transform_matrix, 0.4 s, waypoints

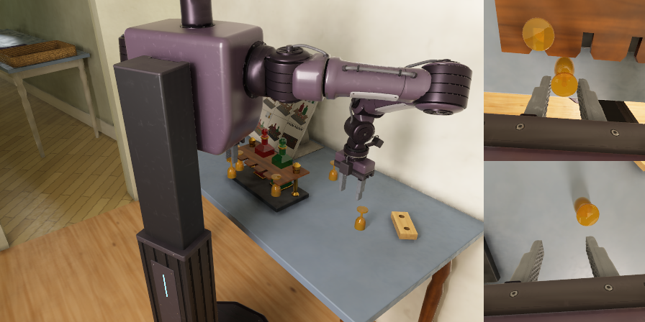R 320 -326 127, 0 0 -100, -39 -92 0, 53. L 322 108 127, -1 0 -100, -39 -92 0, 33. Base. Camera -663 -571 780, 73 47 -49, 53 -85 -3
right matrix: 0.922 -0.388 -0.002 0.320 -0.388 -0.922 0.004 -0.326 -0.004 -0.003 -1.000 0.127; gripper: 0.053
left matrix: 0.920 -0.392 -0.005 0.322 -0.392 -0.920 -0.003 0.108 -0.004 0.004 -1.000 0.127; gripper: 0.033
base: 0.000 0.000 0.000

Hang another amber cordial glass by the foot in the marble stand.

right matrix: 0.922 -0.388 -0.002 0.322 -0.388 -0.922 -0.001 -0.371 -0.001 0.002 -1.000 0.102
left matrix: 0.920 -0.392 -0.006 0.320 -0.392 -0.920 -0.005 0.083 -0.003 0.007 -1.000 0.129; gripper: 0.000
